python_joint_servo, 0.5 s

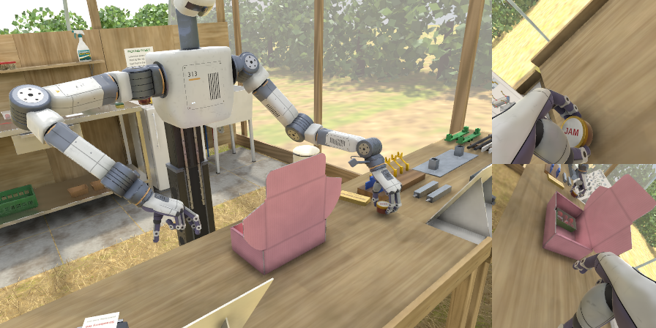R joints 89 78 -125 108 -58 23 112, 439 -312 139, 12 4 -99, 43 90 9, 96, tips 15 -12 123, 24 104 125, 6 106 125, -10 40 67, -22 39 60. L joints 26 29 -9 63 36 -55 -12, 628 405 33, -5 1 -100, -100 8 5, 40, tips 16 -15 124, 24 -70 125, 6 -71 125, -10 -42 56, -22 -41 51. Torso joints 819. Base. Camera 1262 -624 669, -77 53 -36, 59 81 -7
right.servo_j([1.549, 1.360, -2.176, 1.893, -1.018, 0.399, 1.949])
right.gripper.move(0.096)
right.move_thumb(0.015, -0.012, 0.123)
right.move_index(0.024, 0.104, 0.125)
right.move_middle(0.006, 0.106, 0.125)
right.move_ring(-0.010, 0.040, 0.067)
right.move_little(-0.022, 0.039, 0.060)
left.servo_j([0.452, 0.504, -0.154, 1.107, 0.636, -0.962, -0.216])
left.gripper.move(0.040)
left.move_thumb(0.016, -0.015, 0.124)
left.move_index(0.024, -0.070, 0.125)
left.move_middle(0.006, -0.071, 0.125)
left.move_ring(-0.010, -0.042, 0.056)
left.move_little(-0.022, -0.041, 0.051)
torso.move(0.819)
base.move(0.000, 0.000, 0.000)

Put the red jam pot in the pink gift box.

right.servo_j([1.548, 1.362, -2.175, 1.893, -1.016, 0.400, 1.946])
right.move_index(0.024, 0.106, 0.124)
left.servo_j([0.327, 0.519, -0.150, 1.510, 0.535, -1.177, 0.021])
left.gripper.move(0.026)
left.move_thumb(0.016, -0.024, 0.123)
left.move_index(0.024, -0.065, 0.124)
left.move_middle(0.006, -0.066, 0.124)
left.move_ring(-0.011, -0.044, 0.055)
left.move_little(-0.021, -0.041, 0.051)
